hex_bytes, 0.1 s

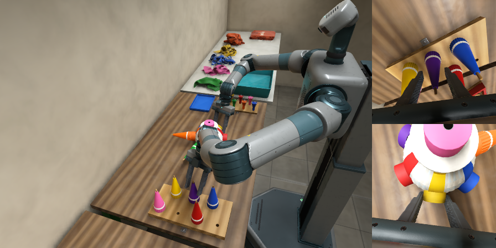R 154 863 1108, -17 97 -19, -74 0 68, 55. L -12 829 650, -27 91 -33, 76 0 -64, 58. Base. Camera 930, -3 59 81, 100 5 0

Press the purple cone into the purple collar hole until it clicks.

8008008008008008009D88297FC83B8008008008CF800800800
